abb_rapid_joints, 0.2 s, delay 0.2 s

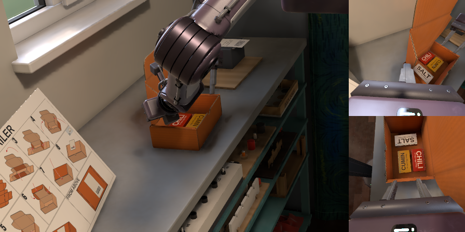R joints 69 38 -105 82 -45 10 34, 466 -102 75, -6 44 -89, 99 14 0, 52. L joints 32 65 -85 109 10 -15 56, 465 152 120, 66 -48 -58, -59 -81 -1, 0. Torso joints 947. Base. Camera -320 1284 774, 49 -76 -44, -87 -48 -14
T_ROB_R: MoveAbsJ [69.3,38.1,-104.8,81.8,-45.4,9.9,34.1], vmax, fine, tool0;
T_ROB_R: g_MoveTo 51.9;
T_ROB_L: MoveAbsJ [32.2,64.8,-85.2,109.5,10.1,-14.7,56.4], vmax, fine, tool0;
T_ROB_L: g_MoveTo 0.0;
Set_torso [946.6];
Set_base [0.0,0.0,0.0];

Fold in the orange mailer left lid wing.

T_ROB_R: MoveAbsJ [68.6,37.1,-105.5,80.6,-44.9,8.8,34.0], vmax, fine, tool0;
T_ROB_L: MoveAbsJ [32.1,58.9,-84.6,108.6,9.6,-19.4,55.2], vmax, fine, tool0;
Set_torso [945.6];
Set_base [0.1,0.0,0.0];
